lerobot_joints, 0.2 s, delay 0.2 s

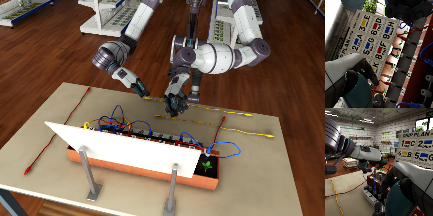R joints 46 21 -11 81 78 -75 -16, 769 -124 195, -14 61 -78, 78 55 29, 13, tips 24 35 133, 26 81 135, 9 54 93. L joints 68 23 -64 88 5 -70 27, 878 54 200, 44 42 -79, -87 42 -26, 10, tips 24 -37 133, 26 -79 135, 8 -55 93. Torso joints 552. Base. Camera 1589 101 861, -74 -13 -66, -21 98 4
{"right_j1.pos": 45.9, "right_j2.pos": 21.3, "right_j3.pos": -11.4, "right_j4.pos": 81.4, "right_j5.pos": 78.5, "right_j6.pos": -75.1, "right_j7.pos": -16.1, "right_grip.pos": 11, "right_thumb_x.pos": 24.4, "right_thumb_y.pos": 34.7, "right_thumb_z.pos": 132.9, "right_index_x.pos": 25.9, "right_index_y.pos": 81.0, "right_index_z.pos": 135.1, "right_middle_x.pos": 8.8, "right_middle_y.pos": 54.4, "right_middle_z.pos": 92.6, "left_j1.pos": 68.5, "left_j2.pos": 23.1, "left_j3.pos": -63.6, "left_j4.pos": 88.1, "left_j5.pos": 4.8, "left_j6.pos": -70.1, "left_j7.pos": 27.5, "left_grip.pos": 8, "left_thumb_x.pos": 24.1, "left_thumb_y.pos": -36.9, "left_thumb_z.pos": 133.2, "left_index_x.pos": 26.3, "left_index_y.pos": -79.4, "left_index_z.pos": 135.4, "left_middle_x.pos": 8.4, "left_middle_y.pos": -54.6, "left_middle_z.pos": 92.8, "t1.pos": 552.5, "forward.pos": 0.0, "left.pos": 0.0, "turn_left.pos": 0.0}

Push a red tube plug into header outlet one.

{"right_j1.pos": 46.0, "right_j2.pos": 22.9, "right_j3.pos": -14.0, "right_j4.pos": 86.8, "right_j5.pos": 75.4, "right_j6.pos": -75.3, "right_j7.pos": -21.8, "right_grip.pos": 10, "right_thumb_x.pos": 24.5, "right_thumb_y.pos": 34.8, "right_thumb_z.pos": 132.9, "right_index_x.pos": 25.9, "right_index_y.pos": 80.9, "right_index_z.pos": 135.2, "right_middle_x.pos": 8.8, "right_middle_y.pos": 54.8, "right_middle_z.pos": 91.9, "left_j1.pos": 63.8, "left_j2.pos": 23.1, "left_j3.pos": -60.4, "left_j4.pos": 95.8, "left_j5.pos": -1.9, "left_j6.pos": -86.6, "left_j7.pos": 40.5, "left_grip.pos": 8, "left_thumb_x.pos": 23.8, "left_thumb_y.pos": -36.6, "left_thumb_z.pos": 133.1, "left_index_x.pos": 26.7, "left_index_y.pos": -79.8, "left_index_z.pos": 135.1, "left_middle_x.pos": 8.4, "left_middle_y.pos": -54.4, "left_middle_z.pos": 92.6, "t1.pos": 552.5, "forward.pos": 0.0, "left.pos": -0.1, "turn_left.pos": 0.0}
